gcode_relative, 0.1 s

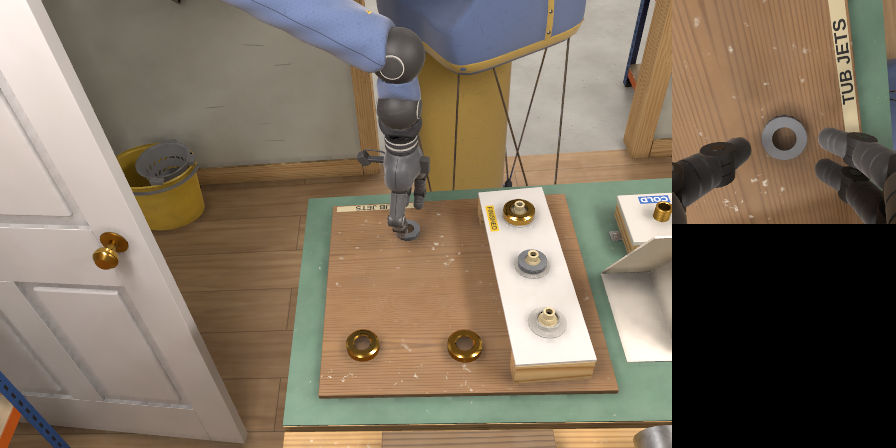R 486 -501 947, -1 0 -100, -75 66 1, 58, tips 0 -41 177, 15 40 178, -15 40 178. Base. Camera 1328 -889 1880, -68 19 -71, 39 91 -13

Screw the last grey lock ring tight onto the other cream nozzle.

G91 G1 X0.1 Y-0.6 Z-7.6 A-0.2 B-0.2 C0.0 S58.3
